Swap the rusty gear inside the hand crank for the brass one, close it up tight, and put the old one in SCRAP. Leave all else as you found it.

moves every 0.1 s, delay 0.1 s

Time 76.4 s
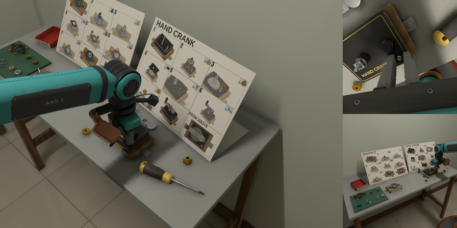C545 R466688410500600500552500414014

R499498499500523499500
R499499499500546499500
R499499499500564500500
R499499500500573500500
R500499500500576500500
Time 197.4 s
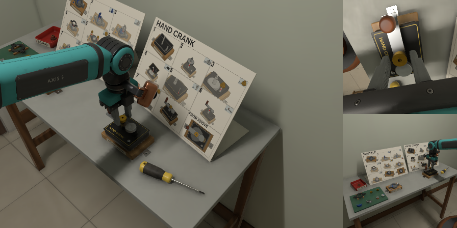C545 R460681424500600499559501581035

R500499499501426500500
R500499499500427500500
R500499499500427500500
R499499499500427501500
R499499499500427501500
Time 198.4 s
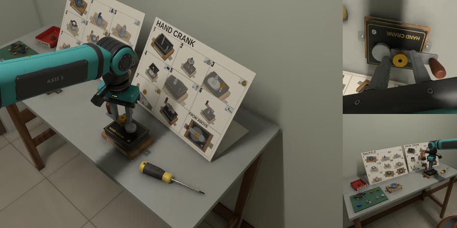C545 R461681424500600500403500523035

R499499499500427500500
R499499500500427500500
R500499500500427501500
R500498499500427501500
R500498499500426501500
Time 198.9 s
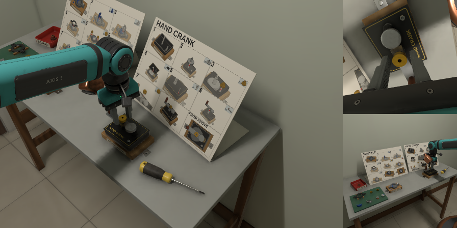C545 R460681424500600500426500432035

R499499499500426500500
R499499499500426500500
R499499499500430500500
R500499499500449500500
R500499499500470500500
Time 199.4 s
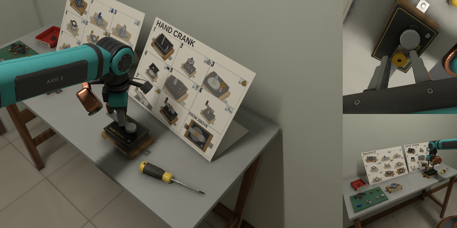C545 R460681424500600500514500401035

hold
R499499500500495500465
hold
hold
hold
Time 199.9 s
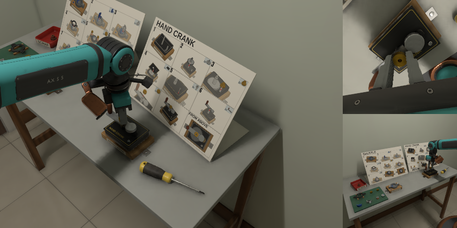C545 R460681424500600500532500405022

R499499499500504500500
R500499499500522500500
R500499499500543499500
R500499499500560499500
R500499499500569500500
R499499499500572500500
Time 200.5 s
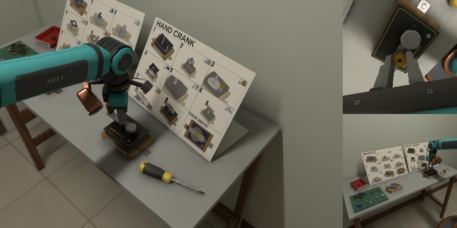C545 R460681424500600500498500400022

R499499499500573500500
R499499499500573500500
R499499499500573500500
R500499499500574500500
R500499499500574500500
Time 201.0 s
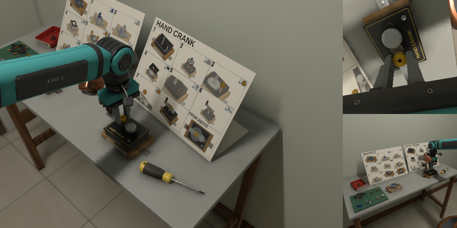C545 R460681424500600500417500445022

R500499499500574500500
R500499499500573499500
R500499499499573499500
R500499499499573499500
R500499499500574500500
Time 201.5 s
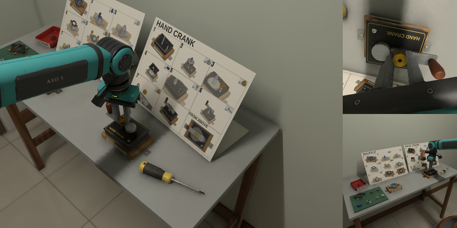C545 R460681424500600500408500539022

R500499499500574499500
R500499499500574499500
R500499499499573499500
R500499499499573499500
R500499499499573499500
